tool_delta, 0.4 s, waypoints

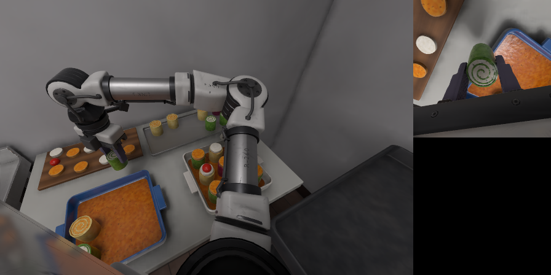R -275 389 308, 0 100 0, 95 -1 -32, 41. Base. Head 22 45. Camera 509, 0 71 71, 100 0 0

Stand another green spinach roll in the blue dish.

R368467514500500500498 B500500500
